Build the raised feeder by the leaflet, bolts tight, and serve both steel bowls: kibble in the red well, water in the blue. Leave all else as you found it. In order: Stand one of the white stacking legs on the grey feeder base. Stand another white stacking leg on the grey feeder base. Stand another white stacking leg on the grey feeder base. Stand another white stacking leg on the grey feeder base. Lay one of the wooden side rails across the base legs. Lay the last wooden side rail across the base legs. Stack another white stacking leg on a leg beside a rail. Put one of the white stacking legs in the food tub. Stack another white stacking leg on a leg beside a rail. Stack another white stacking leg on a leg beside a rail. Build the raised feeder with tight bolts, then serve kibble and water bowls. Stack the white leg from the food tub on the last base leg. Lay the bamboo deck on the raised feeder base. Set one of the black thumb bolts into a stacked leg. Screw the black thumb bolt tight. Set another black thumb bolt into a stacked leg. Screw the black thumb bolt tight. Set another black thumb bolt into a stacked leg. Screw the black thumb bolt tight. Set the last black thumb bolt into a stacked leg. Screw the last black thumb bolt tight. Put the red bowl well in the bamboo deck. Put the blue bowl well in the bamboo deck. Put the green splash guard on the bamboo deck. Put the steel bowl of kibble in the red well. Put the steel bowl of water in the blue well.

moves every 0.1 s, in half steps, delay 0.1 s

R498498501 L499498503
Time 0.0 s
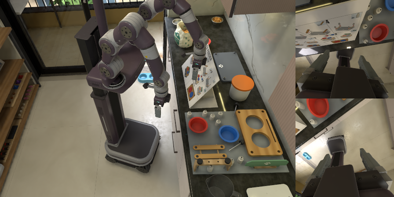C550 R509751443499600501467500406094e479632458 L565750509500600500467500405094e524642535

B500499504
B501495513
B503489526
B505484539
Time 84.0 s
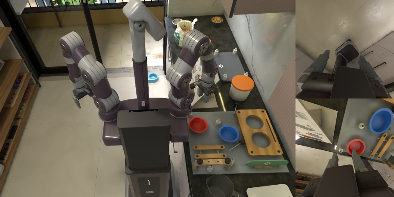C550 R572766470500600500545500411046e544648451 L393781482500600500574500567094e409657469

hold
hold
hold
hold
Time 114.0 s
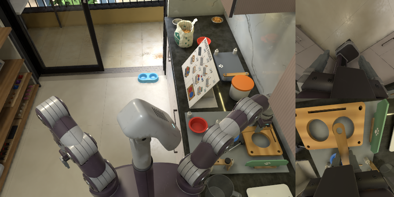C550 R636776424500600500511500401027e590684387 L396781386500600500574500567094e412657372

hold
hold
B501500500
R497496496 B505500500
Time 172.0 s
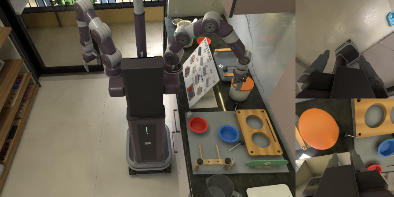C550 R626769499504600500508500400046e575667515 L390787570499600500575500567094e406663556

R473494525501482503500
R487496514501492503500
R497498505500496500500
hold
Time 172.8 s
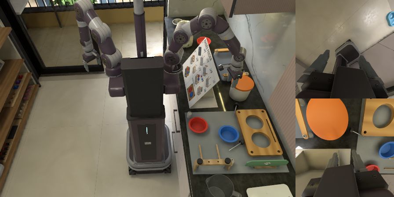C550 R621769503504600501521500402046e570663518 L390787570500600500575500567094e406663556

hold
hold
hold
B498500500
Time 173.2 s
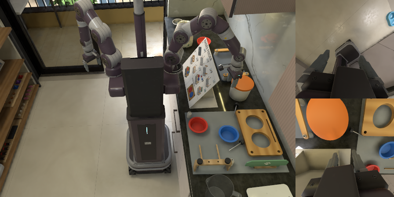C550 R621769503504600501521500402046e570663518 L390787570500600500575500567094e406663556

B491500500
R500498500 B481500500
B471500500
B462500500
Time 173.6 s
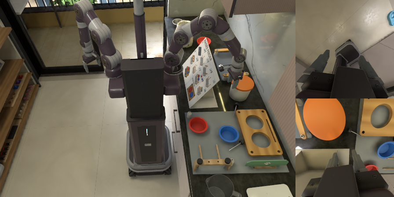C550 R621769499504600501521500402046e570663514 L390787566500600500575501567094e406663552

B454500500
B446500500
B440500500
B436500500
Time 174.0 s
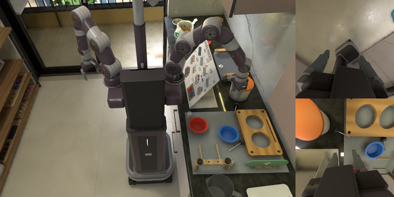C550 R622769478504600501521500402046e571663495 L391787545500600500575500567094e407663533

B432500500
B430500500
B430500500
B432500500
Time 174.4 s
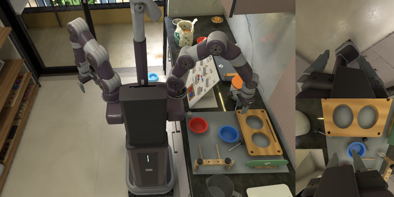C550 R623769449504600501521500402046e572663467 L392787516500600500575500567094e408663505

B435500500
B439500500
B445500500
B452500500
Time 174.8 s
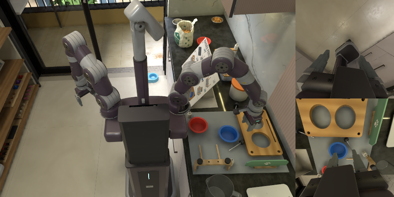C550 R623769422504600501521500402046e573663439 L392787489500600500575500567094e408663478

B460500500
B469500500
B479500500
B489500500
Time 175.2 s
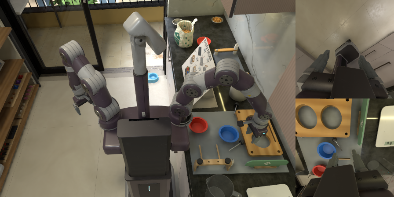C550 R624769406504600501521501402046e573663422 L393787473500600500575500567094e409663460

hold
hold
hold
hold
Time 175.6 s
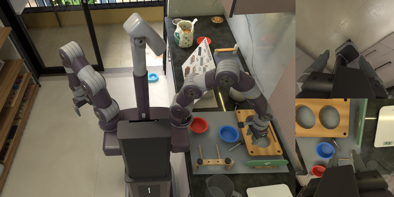C550 R624769405504600501521500402046e573663419 L393787472500600500575500567094e409663457

R497500496
R490510493500498500500
R481522489499494502500
R466540479499490502500
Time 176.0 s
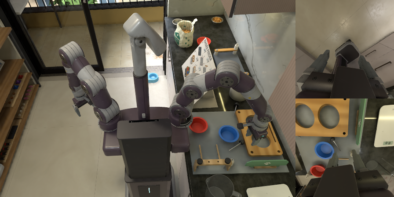C550 R623770404504600501522500402046e573663419 L393787472500600500575500567094e409663457

R454554471499488502500
R446562465498486504500
R445562463498486504500
R447560463498488504500
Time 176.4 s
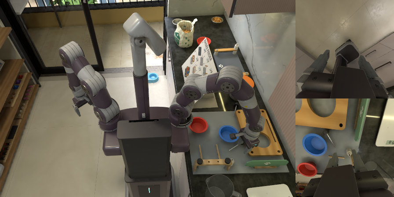C550 R613782397501600501531501405046e575667414 L393787472500600500575500567094e409663457

R449556467498490504500
R463542476497494501500
R476526486497496501500
R489512495
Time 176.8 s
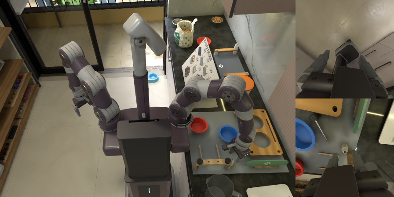C550 R604793391500600501536501407046e577672407 L393787472500600500575500567094e409663457

hold
R500498500
hold
hold
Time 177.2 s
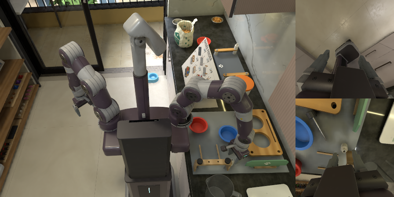C550 R603793390500600500537500407046e577673406 L393787472500600500575500567094e409663457

hold
R499518502
R499536502
R499550502
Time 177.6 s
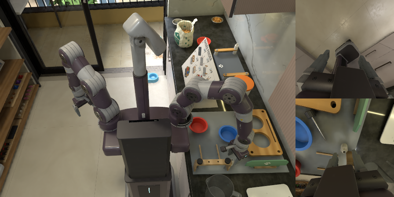C550 R603796391499600500537500407046e578674405 L393787472500600500575500567094e409663457

R499554502
R498550504
R499538502
R499520502
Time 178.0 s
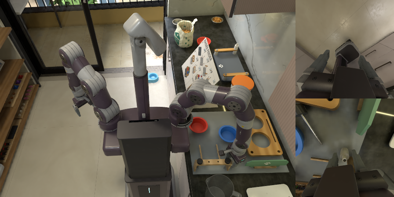C550 R603807391499600500537500407046e584682402 L393787472500600500575500567094e409663457

R497506501501500498500
hold
R499498502500500500460
R499498502498500499460
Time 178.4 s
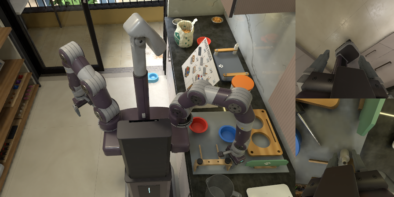C550 R603809391500600501537501407041e585685401 L393787472500600500575500567094e409663457

R500498500498500499474
R500498500500500500500
hold
hold
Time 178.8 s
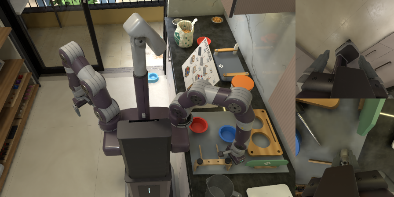C550 R603809391500600500537500407026e585684401 L393787472500600500575500567094e409663457

R499478502
R500454504
R502436514500498500500
R507432532500496500500
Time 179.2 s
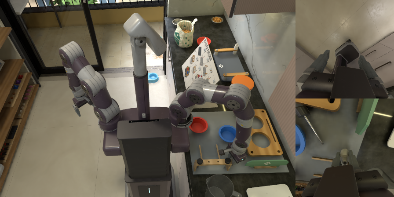C550 R603802391500600500537500407026e582681403 L393787472500600500575500567094e409663457

R516446563502496501500
R524464589502494501500
R528476600502492501500
R525480596502492501500
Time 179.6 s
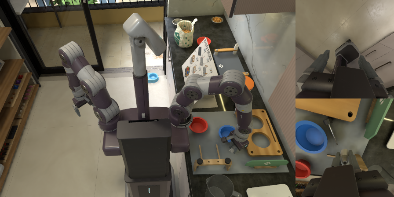C550 R607792405500600499541499409026e579672414 L393787472500600500575500567094e409663457

R519484576502494501500
R513488551503496499500
R506494525
R500498509
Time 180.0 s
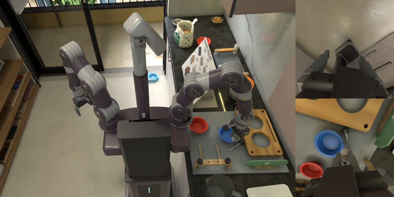C550 R610789419500600500544500410026e579670424 L393787472500600500575500567094e409663457

R499500502
hold
hold
hold
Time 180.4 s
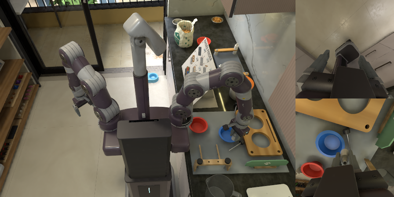C550 R610789420500600500544500410026e579669424 L393787472500600500575500567094e409663457

B503500500
B513500500
B528500500
B542500500
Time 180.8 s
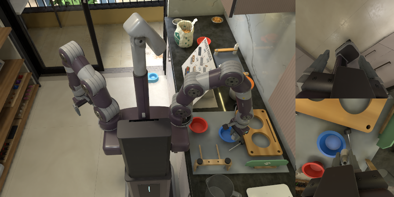C550 R610789422500600501544501410026e579669426 L393786474500600501575500567094e409663459

B552500500
B559500499
B561500499
B558500500
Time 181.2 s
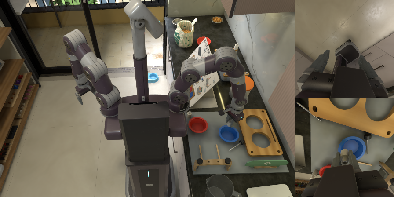C550 R610789446500600500544500410026e579669447 L392787498500600500575500566094e408663480

B553500500
B543500500
B530500500
B515500500
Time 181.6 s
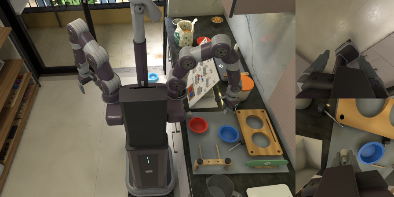C550 R609789467500600500544500410026e578669469 L392787519500600500575501567094e408663502

hold
hold
hold
hold
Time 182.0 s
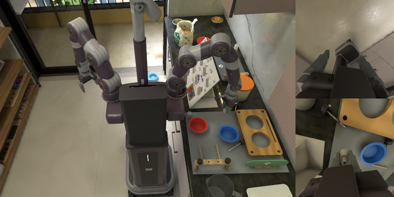C550 R609789467500600501544500410026e578670473 L392787520500600500575500567094e408663506

hold
hold
hold
hold
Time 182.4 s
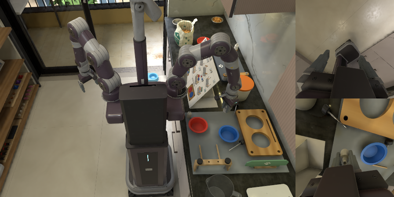C550 R609789468500600500544500410026e578669473 L392787521500600500575500567094e408663506

R511488514500498500500
R525476532500496500500
R541462553500496500500
R554452568500494500500
